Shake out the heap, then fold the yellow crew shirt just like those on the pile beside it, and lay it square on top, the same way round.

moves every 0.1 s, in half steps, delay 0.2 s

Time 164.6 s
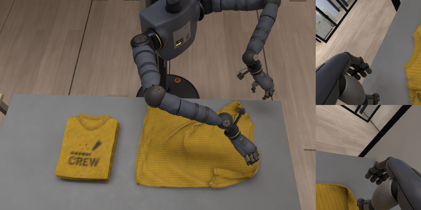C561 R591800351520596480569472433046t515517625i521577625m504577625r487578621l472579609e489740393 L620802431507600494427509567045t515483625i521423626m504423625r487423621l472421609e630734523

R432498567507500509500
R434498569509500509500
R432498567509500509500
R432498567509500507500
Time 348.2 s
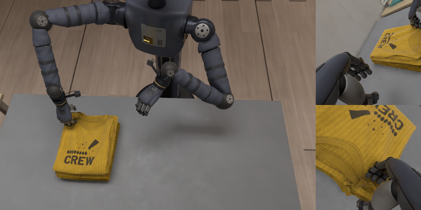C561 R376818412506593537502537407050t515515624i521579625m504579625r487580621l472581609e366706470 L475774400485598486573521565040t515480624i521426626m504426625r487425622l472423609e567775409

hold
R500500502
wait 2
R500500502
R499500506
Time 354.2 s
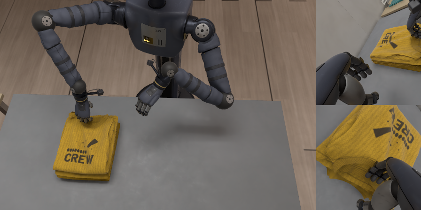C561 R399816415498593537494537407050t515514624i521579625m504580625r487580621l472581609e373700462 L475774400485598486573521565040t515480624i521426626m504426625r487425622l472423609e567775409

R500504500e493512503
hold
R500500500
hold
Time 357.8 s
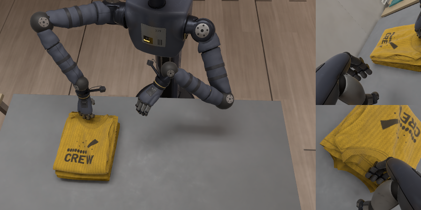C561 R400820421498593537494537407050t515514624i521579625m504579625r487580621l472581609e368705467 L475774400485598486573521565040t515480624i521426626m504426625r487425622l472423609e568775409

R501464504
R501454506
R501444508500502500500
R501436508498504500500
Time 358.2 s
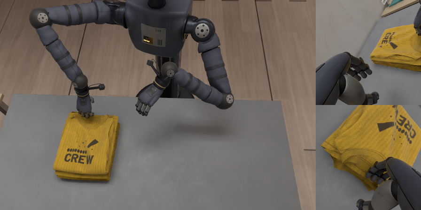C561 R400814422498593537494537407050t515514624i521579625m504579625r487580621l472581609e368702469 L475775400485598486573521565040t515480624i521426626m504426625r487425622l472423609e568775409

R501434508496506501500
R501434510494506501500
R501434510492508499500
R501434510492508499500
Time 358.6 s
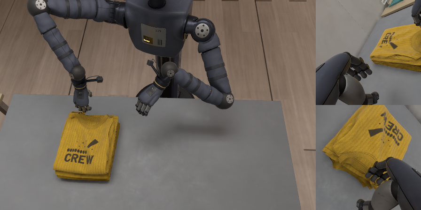C561 R400800424499594534490534406050t515514624i521579625m504579625r487580621l472582609e368693478 L475775400485598486573521565040t515480624i521426626m504426625r487425622l472423609e568775409

R503434508492508501500
R503434508494508501500
R503434508494508499500
R503434508492508499500
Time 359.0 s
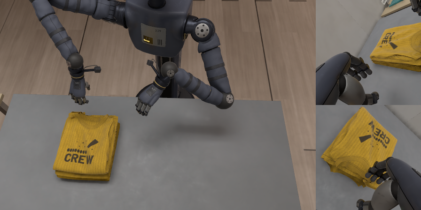C561 R400785426501596528484528405050t515514624i521579625m504579625r487580621l472582609e367687490 L475774400485598486573521565040t515480624i521426626m504426625r487425622l472423609e568775409

R503434508492508501500
R503436508492508501500
R503442508494506499500
R503450507496506499500
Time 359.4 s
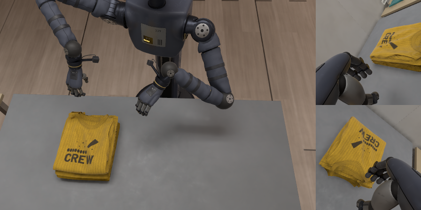C561 R401771427503598521478521405050t515514624i521579625m504579625r487580621l472582609e367683502 L475774400485598486573521565040t515480624i521426626m504426625r487425622l472423609e568775409

R503462505496504499500
R502474502496504499500
R500488502
hold
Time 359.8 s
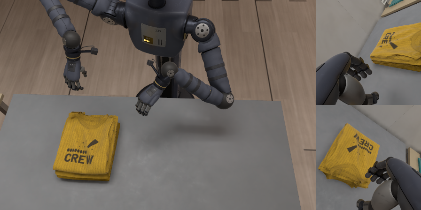C561 R401761428504598517475517405050t515514624i521579625m504579625r487580621l472582609e368682510 L475775400485598486573521565040t515480624i521426626m504426625r487425622l472423609e568775409

hold
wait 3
R496498499
R486494496498502500500
R475492494494508499500
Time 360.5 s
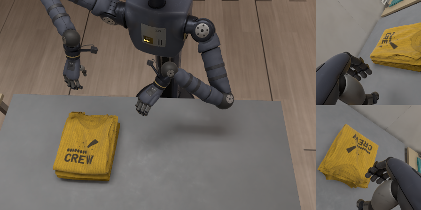C561 R401760429504599517474517405050t515514624i521579625m504579625r487580621l472582609e368682511 L475774400485598486573521565040t515480624i521426626m504426625r487425622l472423609e568775409

R458490494492510499500
R445486492488512496500e489526537
R434486493486516496500
R426488496486520496500
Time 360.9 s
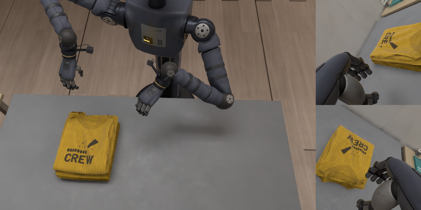C561 R396758427506599513470514406050t515514624i521579625m504579625r487580621l472582609e367685515 L475775400485598486573521565040t515480624i521426626m504426625r487425622l472423609e568775409

R420492497487520494500
R415500498485518492500
R415512498485518492500
R420524497487518490500e482576526
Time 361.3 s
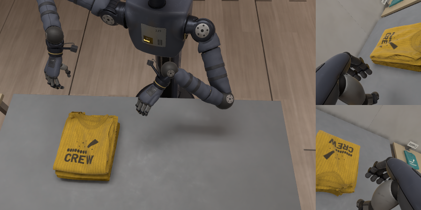C561 R380756426511599501457506410050t515514624i521579625m504579625r487580621l472582609e363695525 L475774400485598486573521565040t515480624i521426626m504426625r487425622l472423609e568775409

R429534490490516488500e482584514
R440546481490512488500e482596499
R456558471492506489500e482600485
R473564460495502491500e484596467
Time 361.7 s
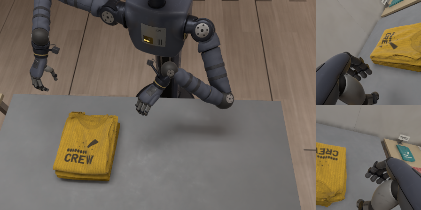C561 R362760424519598489446501416050t515514624i521579625m504579625r487580621l472582609e359713531 L475774400485598486573521565040t515480624i521426626m504426625r487425622l472423609e568775409

R491568448497498492500e489588452
R509566437499494494500e493576436
R525558425498488498500e497566425
R538552417500484502500e502556417
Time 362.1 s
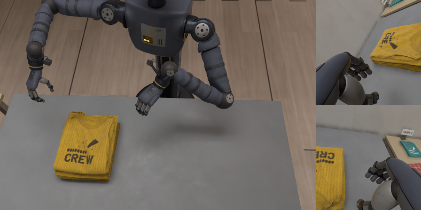C561 R356774415527595484445502417050t515514624i521579625m504579625r487580621l472582609e356734524 L475774400485598486573521565040t515480624i521426626m504426625r487425622l472423609e568775409

R549542414501482506500e505540408
R554532417503482510500e509528408
R556522419502480512500e513516411
R555512423502480514500e514502415
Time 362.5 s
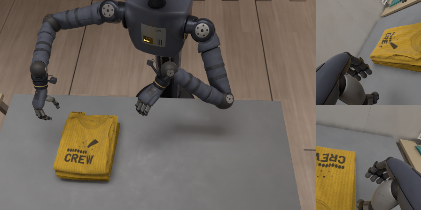C561 R364786397528595488455502411050t515514624i521579625m504579625r487580621l472582609e356747505 L475774400485598486573521565040t515480624i521426626m504426625r487425622l472423609e567775409

R550504430499482518500e515494421
R545498440499482518500e516488432
R540494449500484516500e517486440
R532492456500488516500e515484450
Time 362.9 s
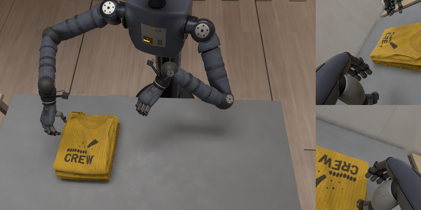C561 R375790380519598494469500405050t515514624i521579625m504579625r487580621l472582609e359748486 L475775400485598486573521565040t515480624i521426626m504426625r487425622l472423609e567775409

R525492467500490514500e514486460
R518492476501494510500e510488473
R510494485499496506500
R505498495
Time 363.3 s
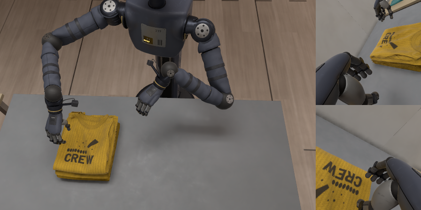C561 R382788370507600496479497402050t515514624i521579625m504579625r487580621l472582609e362745474 L475774400485598486573521565040t515480624i521426626m504426625r487425622l472423609e567775409

hold
hold
R500508498t500505500i500495500m500495500r500495500l500494500
R501520494r500490500
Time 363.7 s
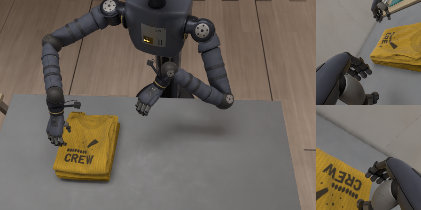C561 R383788368505600496481497402050t515514624i521579625m504579625r487580621l472582609e363744472 L475775400485598486573521565040t515480624i521426626m504426625r487425622l472423609e567775409

R500536488i500495500m500495500r500495500l500494500
R498546484500500502500t500504500i500495500m500495500r500495500l500495500
R496550485i500495500m500495500
R498550486t499503500
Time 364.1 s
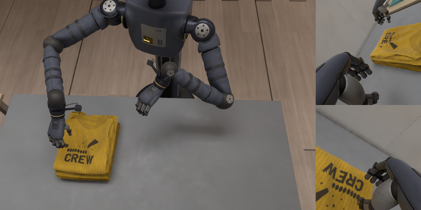C561 R383793367505600496481497402040t516519624i521574625m504574625r487572621l472575609e364746471 L475774400485598486573521565040t515480624i521426626m504426625r487425622l472423609e567775409

R498552486t499503500
R498550486t500503500i500498500r500499500
R500550488t501511498i500494499m500497499
R500550488t500502500i500498500m500499500
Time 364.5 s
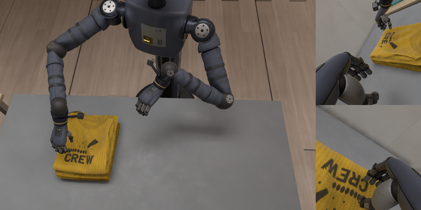C561 R383805363504600496481497402032t515522624i521570625m504570625r487570621l472572609e367751468 L475774400485598486573521565040t515480624i521426626m504426625r487425622l472423609e567775409

R500550488i500501500m501500500e514514484
R500548488t499496501
R499538490m500501500
R499526494i500501500
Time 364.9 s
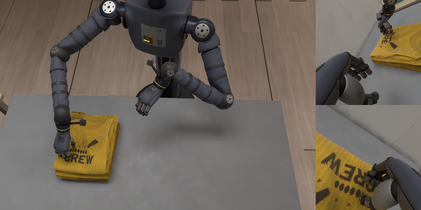C561 R382816360504600496481497402027t515526624i521568625m504568625r487570621l472572609e370755465 L475775400485598486573521565040t515480624i521426626m504426625r487425622l472423609e567775409

R501512496
R501502494
R501500492
R500500488
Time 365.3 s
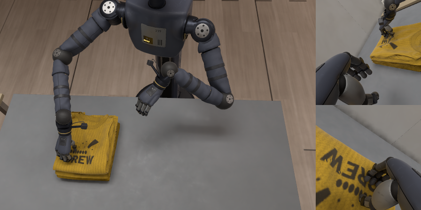C561 R382821359504600496481496402029t515525624i521569625m504569625r487570621l472572609e372757463 L475774400485598486573521565040t515480624i521426626m504426625r487425622l472423609e567775409

R500500488i500501500
R500498488
R499500490
R501500490
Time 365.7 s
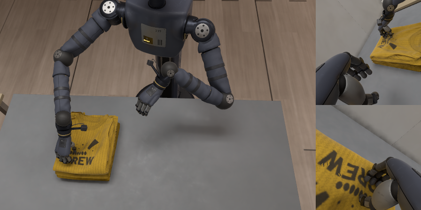C561 R382821356504600495481496402029t515525624i521569625m504569625r487570621l472572609e374757461 L475774400485598486573521565040t515480624i521426626m504426625r487425622l472423609e567775409

R501500490
hold
R500500498
Ri500501501
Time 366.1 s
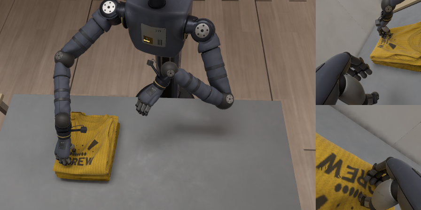C561 R382821354504600495481496402030t515525624i521569625m504569625r487570621l472572609e376758459 L475774400485598486573521565040t515480624i521426626m504426625r487425622l472423609e567775409

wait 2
R500490500
R500478500
R500464502i500500499
R499454504
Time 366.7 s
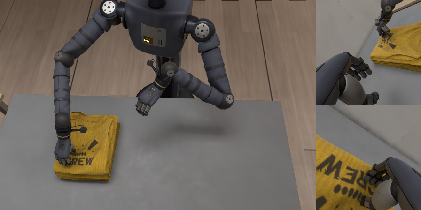C561 R382819354504600495481496402030t515525624i521570626m504569625r487570621l472572609e376757459 L475775400485598486573521565040t515480624i521426626m504426625r487425622l472423609e567775409

R499446504
R501444506502500500500
R502442512504502501500
R505446521506502501500e482468512
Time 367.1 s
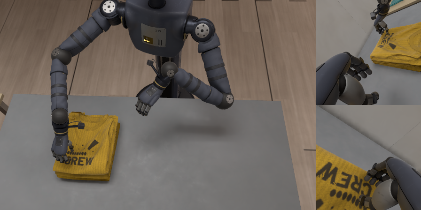C561 R382809355504600495481496402030t515525624i521570625m504569625r487570621l472572609e373754460 L475774400485598486573521565040t515480624i521426626m504426625r487425622l472423609e567775409

R508448529506502501500
R509448536504504501500
R510450542504504501500
R510450546506502501500
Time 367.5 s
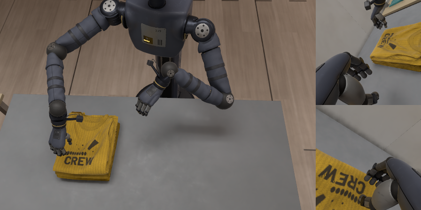C561 R384797360503600499479499402030t515525624i521570625m504569625r487570621l472572609e369747463 L475775400485598486573521565040t515480624i521426626m504426625r487425622l472423609e567775409

R511452548506502501500
R513454550506502501500
R513456552506502501500
R513456552506502501500
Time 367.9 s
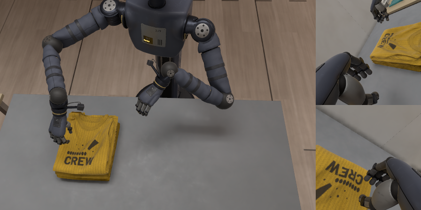C561 R386786371502600502477502403030t515525624i521570625m504569625r487570621l472572609e364743469 L475775400485598486573521565040t515480624i521426626m504426625r487425622l472423609e568775409

R513458550506502501500
R513458548506502499500e486474524
R511460548506502499500
R509460548504502501500
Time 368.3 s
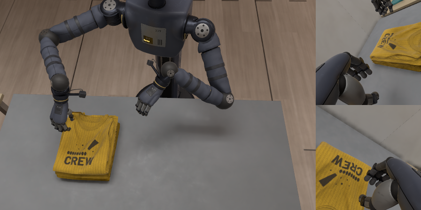C561 R389776382501600505475506403030t515525624i521570625m504569625r487570621l472572609e361739475 L475774400485598486573521565040t515480624i521426626m504426625r487425622l472423609e568775409

R511460548502502498500
R511462548502502498500
R511464550504502499500
R511462550
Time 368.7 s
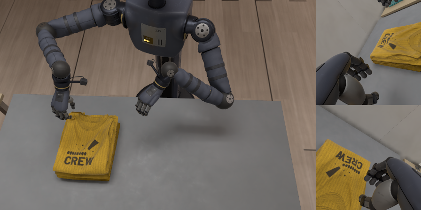C561 R391768393502600507473508404030t515525624i521570625m504569625r487570621l472572609e358734481 L475775400485598486573521565040t515480624i521426626m504426625r487425622l472423609e568775409

R513462550504502499500
R513466552
R512466554504502499500
R511466554
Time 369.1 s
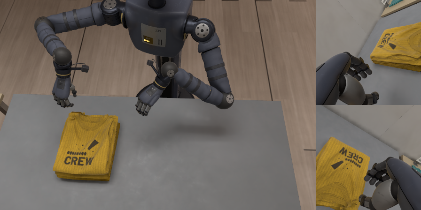C561 R394759405503599510472510405030t515525624i521570625m504569625r487570621l472572609e356731487 L475775400485598486573521565040t515480624i521426626m504426625r487425622l472423609e568775409

R512468554
R512470554504502499500
R511474550
R510476544
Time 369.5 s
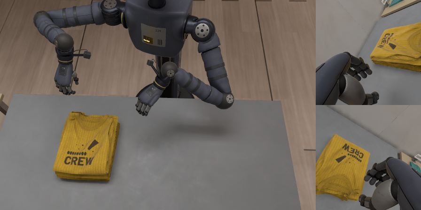C561 R397752417503599511471512405030t515525624i521570625m504569625r487570621l472572609e355728494 L475775400485598486573521565040t515480624i521426626m504426625r487425622l472423609e568775409

R507482533502500500500
R505488523
R503494510
hold
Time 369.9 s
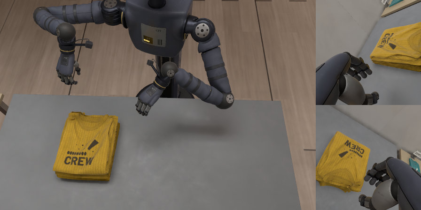C561 R399748426504599512470513405030t515525624i521570625m504569625r487570621l472572609e354726499 L475774400485598486573521565040t515480624i521426626m504426625r487425622l472423609e568775409

R500500498502500498500
hold
hold
R500500502t500495500i500504500m500505500r500505500l500504500 L502500500t500504500i500496500m500496500r500496500l500496500
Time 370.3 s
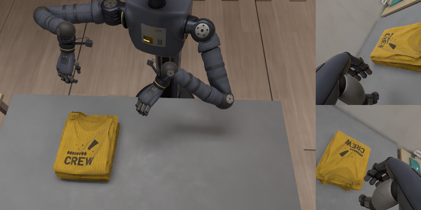C561 R399747426504599513470514406030t515525624i521570625m504569625r487570621l472572609e354726499 L475775400485598486573521565040t515480624i521426626m504426625r487425622l472423609e568775409

R498498502t500487500i500513500m500513500r500512500l501510500 L504500499502498500500t500513500i500488500m500488500r500488500l500488500
R496498501498500502500t500479500i500520500m500519500r500517501l501517500 L507498495502496500500t500520500i500480500m500480500r500481500l500482498
R493498503t501476500i500525500m500524500r500524500l500521497 L509498493500496500500t500525500i500476499m500476500r500475499l500480494
R491498505t501478500i500522500m500526500r500522500l500519494 L511498495500494498500t500521499i500481499m500479500l500485494
